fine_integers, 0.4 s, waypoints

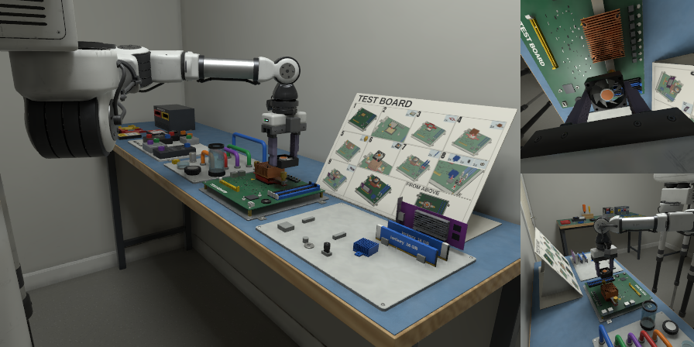R 746 149 101, 0 -1 -100, 100 1 0, 57. Base. Camera 147 -606 353, 55 79 -29, 82 -57 1
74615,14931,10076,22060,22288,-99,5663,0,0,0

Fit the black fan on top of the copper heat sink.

75904,22178,9833,22226,22234,49,4663,3,-5,0
